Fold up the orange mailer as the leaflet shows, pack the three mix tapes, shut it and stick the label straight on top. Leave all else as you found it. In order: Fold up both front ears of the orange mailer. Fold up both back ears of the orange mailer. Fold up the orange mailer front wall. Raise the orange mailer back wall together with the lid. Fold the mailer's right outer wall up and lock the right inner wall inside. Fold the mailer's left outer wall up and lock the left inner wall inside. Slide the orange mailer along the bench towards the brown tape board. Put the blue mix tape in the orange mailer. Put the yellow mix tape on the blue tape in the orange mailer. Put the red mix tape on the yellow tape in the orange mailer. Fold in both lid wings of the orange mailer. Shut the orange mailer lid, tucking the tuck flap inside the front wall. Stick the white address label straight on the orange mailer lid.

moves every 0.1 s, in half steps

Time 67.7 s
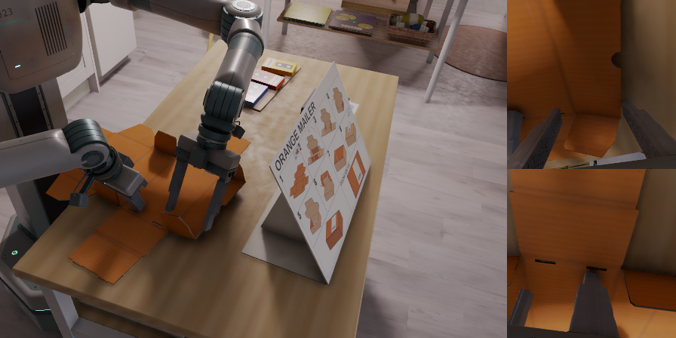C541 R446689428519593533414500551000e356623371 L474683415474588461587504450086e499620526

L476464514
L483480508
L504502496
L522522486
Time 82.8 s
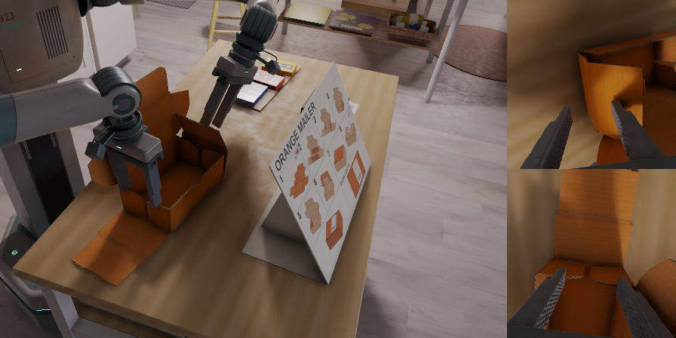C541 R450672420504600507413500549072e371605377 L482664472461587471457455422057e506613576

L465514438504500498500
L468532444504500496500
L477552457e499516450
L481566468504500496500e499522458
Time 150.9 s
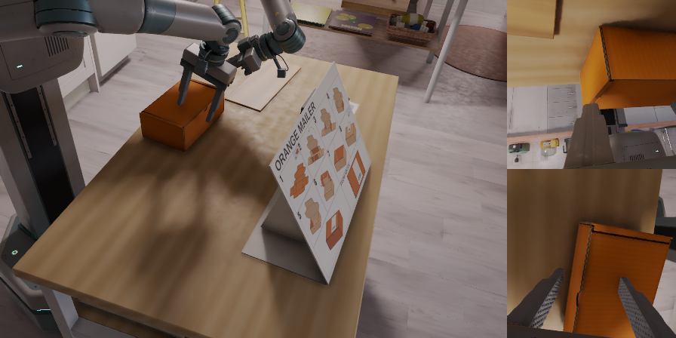C541 R471669499474596513412472538078e422578442 L475665537416554509490502401000e499604606

R502436460506470485460 L526426503515466526500
R506450444506468485460 L533440508517462530500
R509466433506466485460 L543454513517462530500
R510478425506466485464 L548466517519462532500
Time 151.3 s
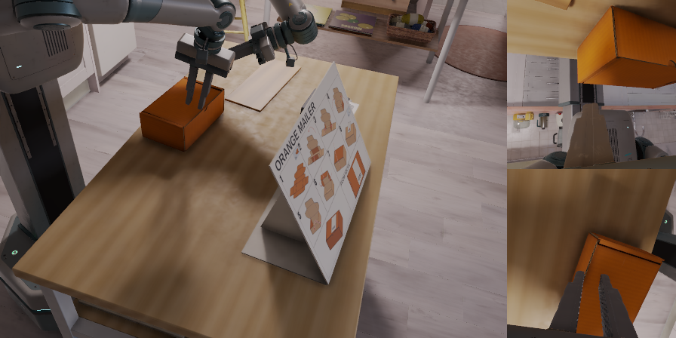C541 R471661493480597512405478524022e417573435 L480655538410543498506509401000e497603610

R511484421506466485500 L552476520519462532500
R509486420506466485500 L554484522519462532530
R511486421506466485500e474504445 L554488524517462530500
R511488421506466485500 L554492524517462530500
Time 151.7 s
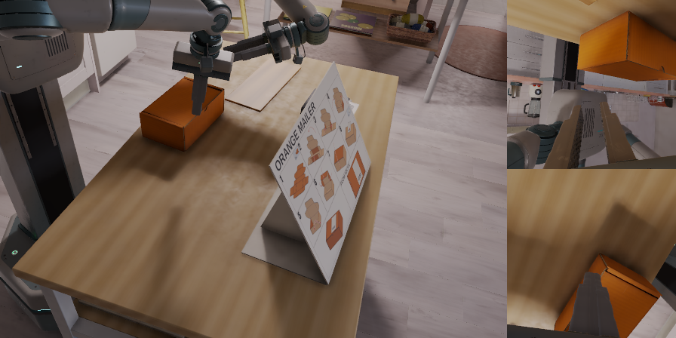C541 R474658479487598512401487502000e413573425 L490651541405525479527523406030e496606613

R510488427504468486500 L556492524519462530500
R507490436504472486500 L556494524519462530500
R505492456 L558492524519462530500
L558494524517462530500
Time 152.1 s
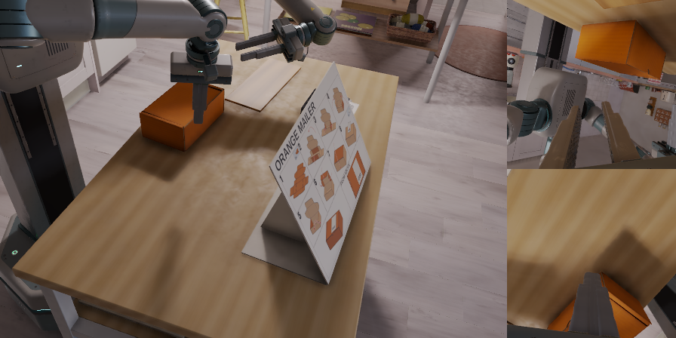C541 R476657469492599513401494486000e408573418 L499650545409513462540538417030e495609616

R499498492500496498500 L560494523517462530500
L560494525517462532500
L560494523519462530500
L560494523519462530500e488530519
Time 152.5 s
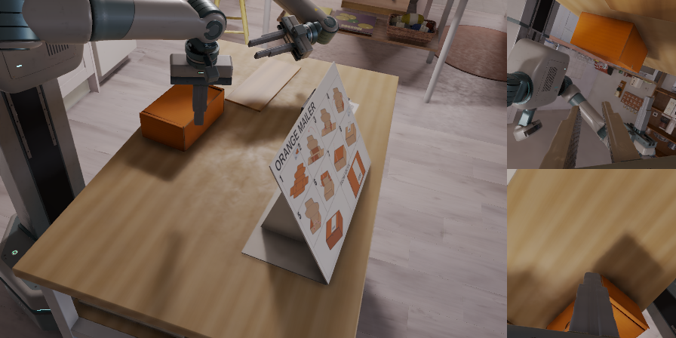C541 R476657468493599513401495484000e408574417 L509649549417502444549553430030e493612619

L562494523519462530500
L562496525517460532500
L564494525517460532500
R496498500 L564496525517460530500
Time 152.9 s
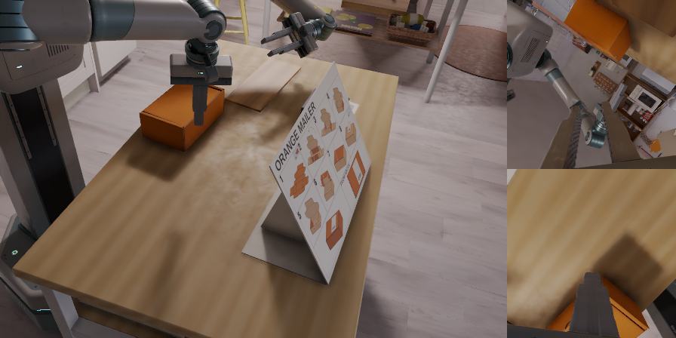C541 R476657467493599513401495485000e408574417 L519649553431495427551568447030e490616623

L564496525519462530500
L563496527519462530500
L566498525517462530500
L565498527517460530500
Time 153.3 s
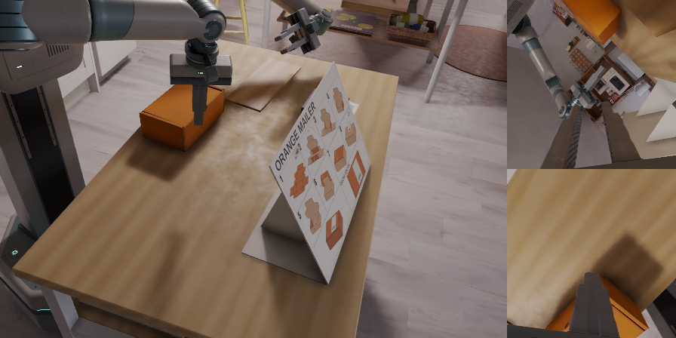C541 R476657467493599513401495485000e408574417 L530649557449493414548580465030e488617628

L565500527517460530500
L565500529519460530500
L565500529519460532500
L565500529519462532500
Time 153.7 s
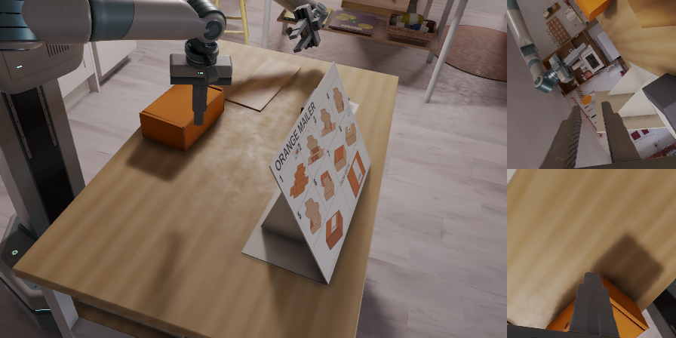C541 R476657467493599513401495485000e408574417 L541649562469495405539590483030e484617633

L567500530517460530500
L567500530517460530500
L567500531517460530500
L565502533519462530500
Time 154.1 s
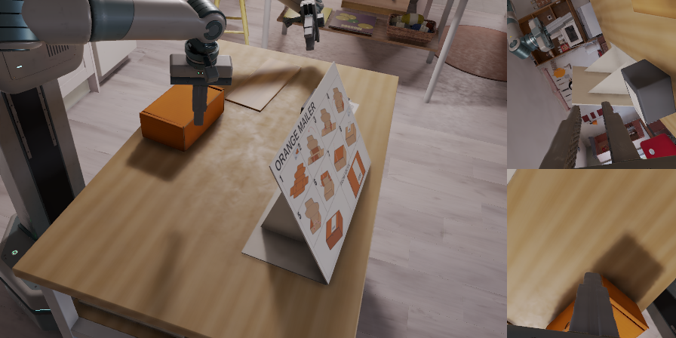C541 R476657467493599513401495485000e408574417 L552650567491501400525597498030e479616638

L565504533519462530500
L567504533519460530500
L565502533517460530500
L559502533517464528500
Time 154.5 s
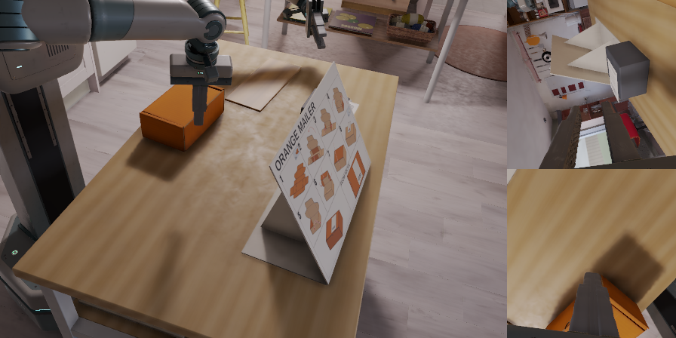C541 R476657467493599513401495485000e408574417 L563651572511511401507599512030e475615643

L542500525512474519500
hold
L508498505
hold
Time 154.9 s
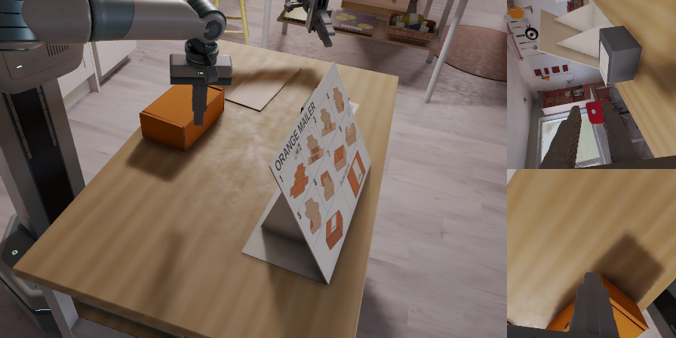C541 R476657467493599513401495485000e408574417 L568651575520517404497598517030e473615645

hold
hold
hold
B497504496
B491511488
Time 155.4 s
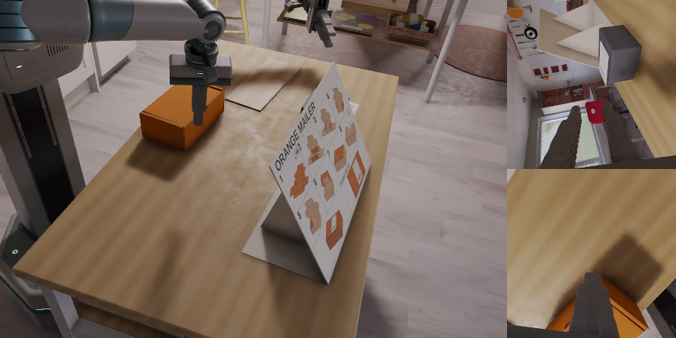C541 R476657467493599513401495485000e407574417 L569651574520518404497598517030e473615645

B485519479
B479527471
B474534464
B469540457
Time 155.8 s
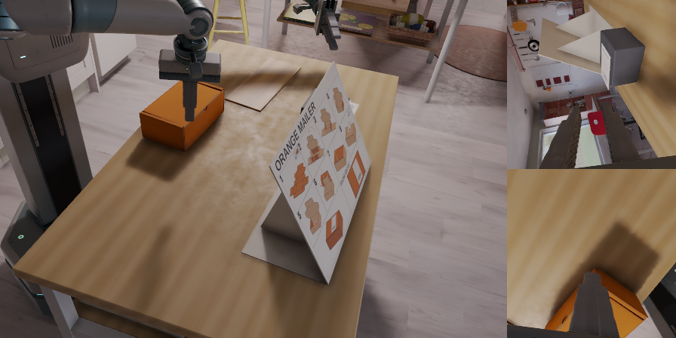C541 R470657472494599513400495495000e399574427 L572651570511517402498598517030e482615648

B465545452
B463550447
B461553443
B460555441
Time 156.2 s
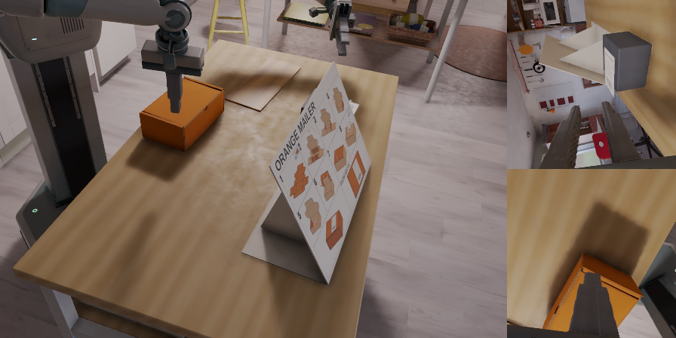C541 R460657480496599514401495511000e383574446 L578651560495517402501598517030e501615652

B459556441
B459556442
B460553443
B463550446
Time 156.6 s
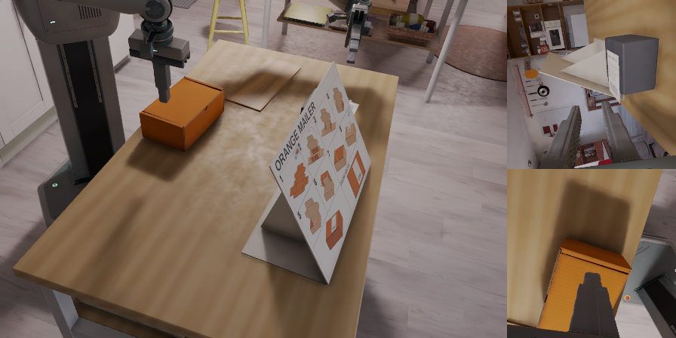C541 R453657489499599514403495526000e370574470 L581652551480517404504598517030e522615653

B466546451
B469541457
B473534463
B479528470
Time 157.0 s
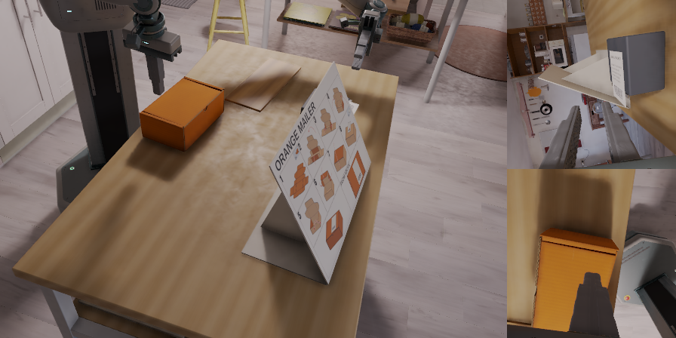C541 R448657499501599514408495539000e363574490 L583652541466517408506598516030e538615651

B484520478
B490512486
hold
hold
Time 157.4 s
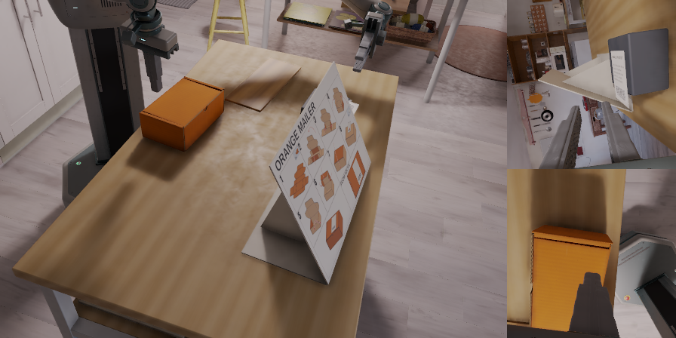C541 R446657501501599514410495542000e361574497 L583652539463517409507598516030e543615650

hold
hold
hold
hold
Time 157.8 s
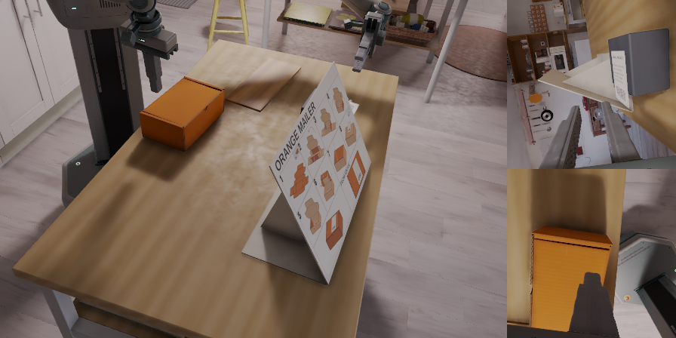C541 R446657501501599514410495542000e361574497 L583652539463517409507598516030e543615650

hold
hold
L496500498
R498498502 L500526480
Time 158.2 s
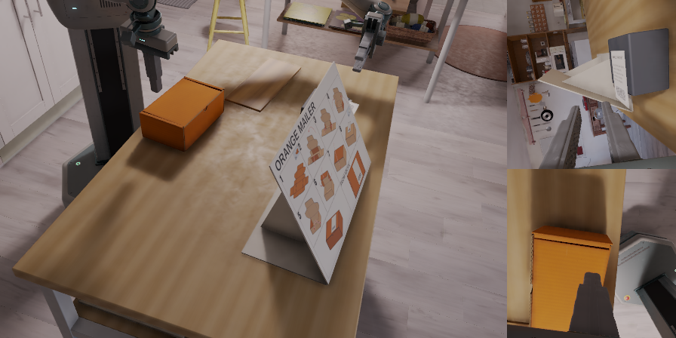C541 R446657501501599514410495542000e361574497 L583652539463517409507598516030e543615650

L504556460
L506576446
L506580442
L504574448
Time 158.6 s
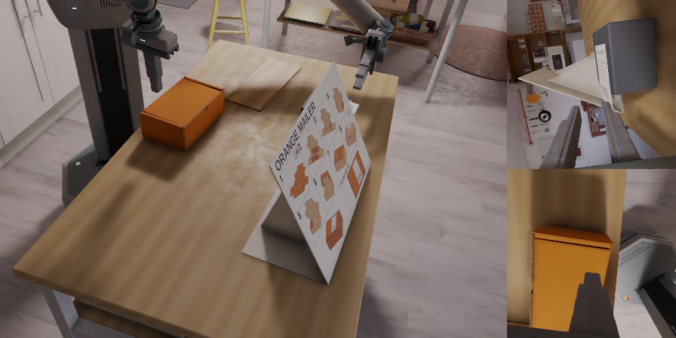C541 R447657501501599514410495542000e362574497 L585663530463517409507599516030e545616638

L503562456
L502550464
L501538472
L500524482
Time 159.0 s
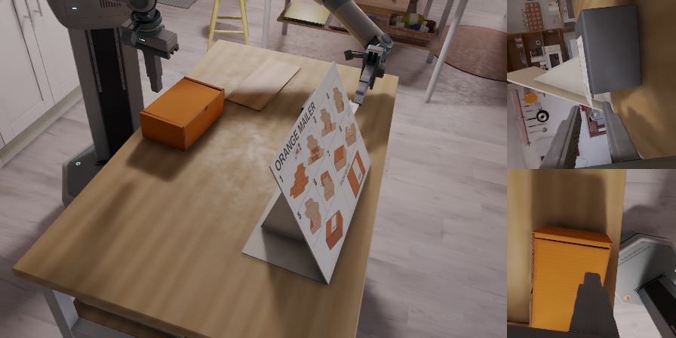C541 R447657501501599514410495542000e361574497 L586672525463517409507599516030e545621627

hold
hold
hold
hold
L488496481
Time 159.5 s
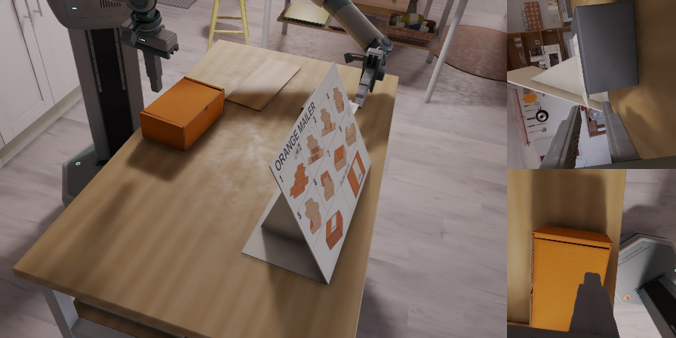C541 R447657501501599514410495542000e361574497 L586673524463517409507598516030e545622625

L478496459
L474496447
L475496451
L482496466
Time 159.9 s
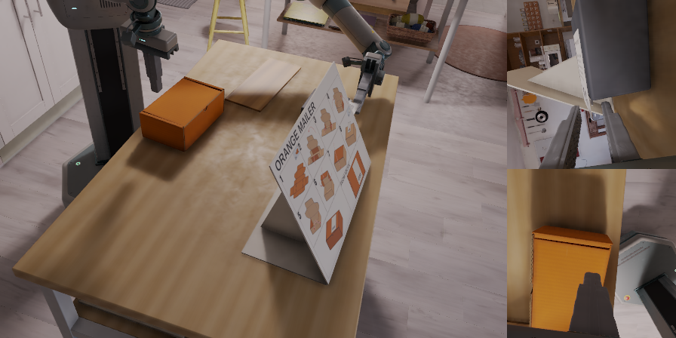C541 R447657501501599515410495542000e361574497 L583673516463517409507598516030e545622622

L486496478
hold
hold
hold
L498496502500500500470
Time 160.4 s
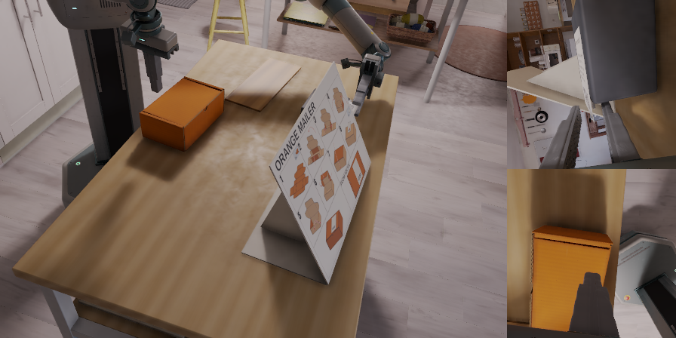C541 R447657501501599514410495542000e362574497 L582673514463517409507598516030e545622621

hold
hold
hold
hold
hold
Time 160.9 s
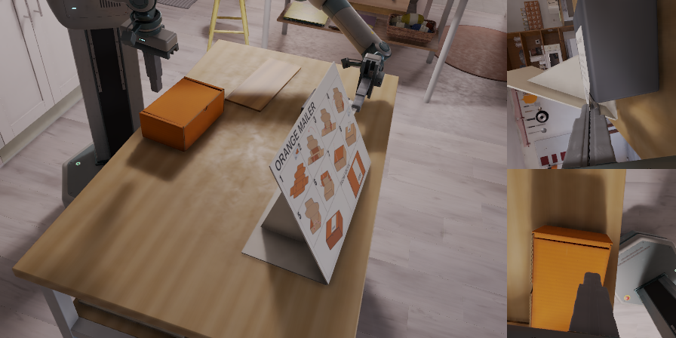C541 R446657501501599514410495542000e362574497 L582672514463517409506599516000e545622621

L496498502
L498484500
L498464496e500480496
L491432491
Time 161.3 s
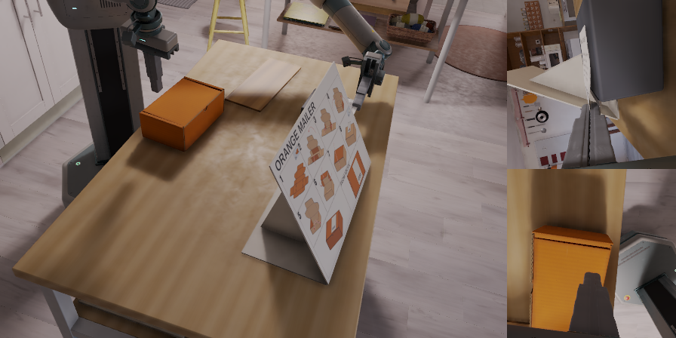C541 R447657501501599515410495542000e362574497 L582670514463517409506599516000e545622621

L477412487
L437418491498500500500
L398438499496500502500
L367462503494500501500
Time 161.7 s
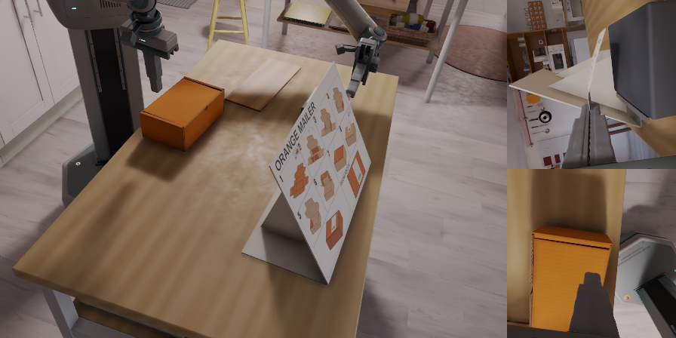C541 R446657501501599515410495542000e361574497 L573659512463516408506599515000e545615631

L350478506494500501500
L345486505494502501500
L342490507494502503500
L342492507
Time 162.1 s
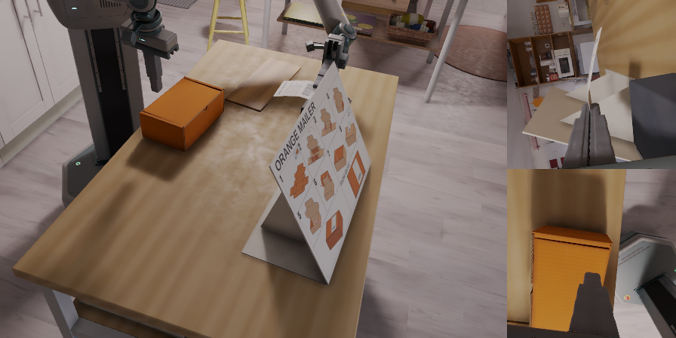C541 R447657501501599515410495542000e362574497 L549657512463513408505599512000e544615646

L342494507494502503500
L342494507
L342494507494502503500
L342494507
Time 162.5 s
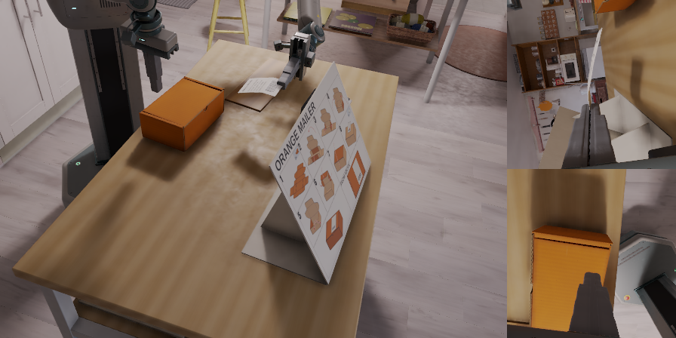C541 R447657501501599515410495542000e362574497 L524656512463509408504600508000e542615652

L344496509494502503500
L350496508
L354496508494502501500
L358496507494502501500
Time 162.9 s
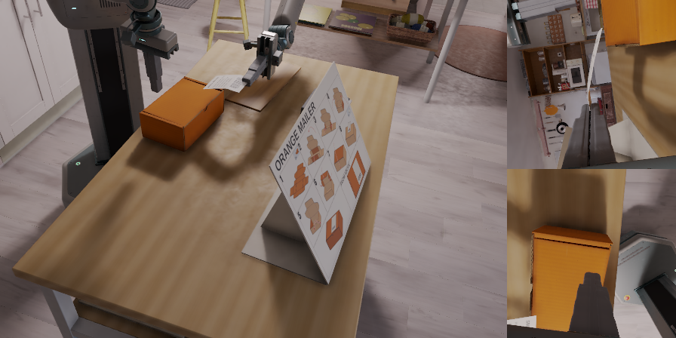C541 R447657501501599515410495542000e362574497 L501655513462506408502600505000e542616652

L356496506
L367508505496502502500
L383524505e514510429
L415540503
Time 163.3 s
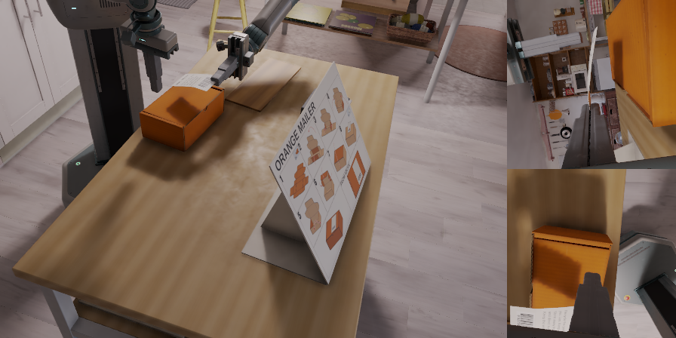C541 R446657501501599515410495542000e362574497 L483657514462503408501600503000e544617644

L449548502
L476542501
hold
L494512501
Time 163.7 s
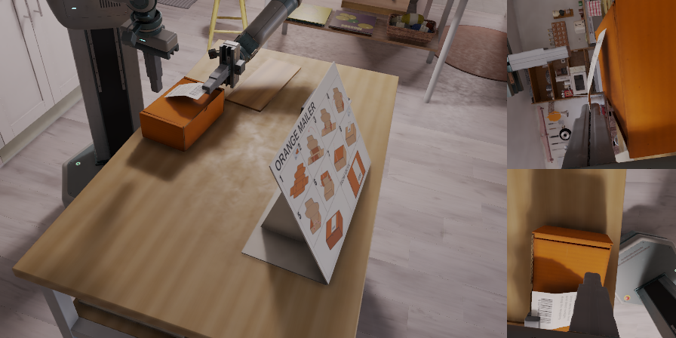C541 R447657501501599514410495542000e362574497 L477664514461503408501600503000e545619636

hold
hold
L498498502
hold
R506504521496500502500
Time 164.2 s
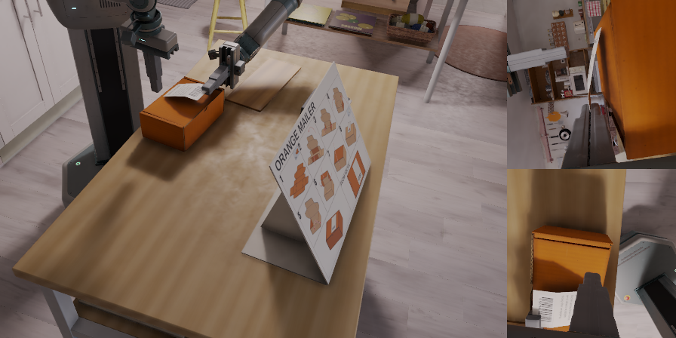C541 R447657501501599514410495542000e362574497 L477664514461503408501600503000e545619636

R522514553491500505500 L498500504500498500500
R535522580485500506500 L498504504
R542526595483500508500 L498508504
R537530587483500506500 L498512502
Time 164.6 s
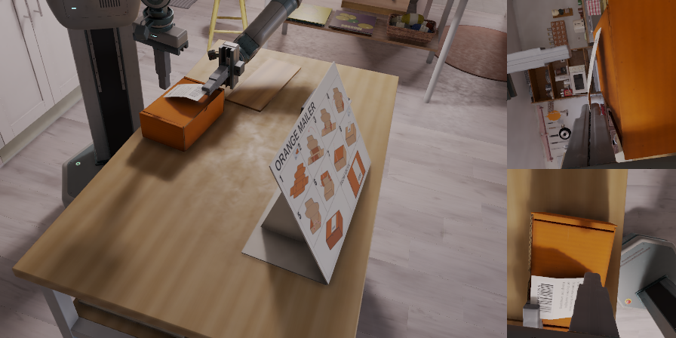C541 R451660511498600508410495543000e369572502 L477665514462503408501600503000e545619636

R528540572487500507500 L498512502
R519546546 L496510500
R509548527496500502500
R503544512e524520505
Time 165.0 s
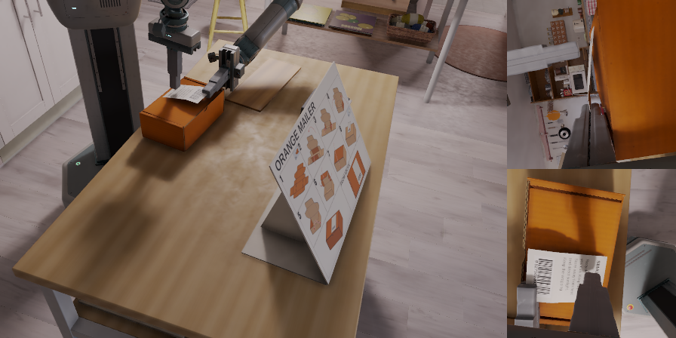C541 R455666520495600503410494543000e378572506 L477667514462503408501600503000e545620634

R499540506
R498528504 L496496504
R498516504 L496494504500500498513
L496492504
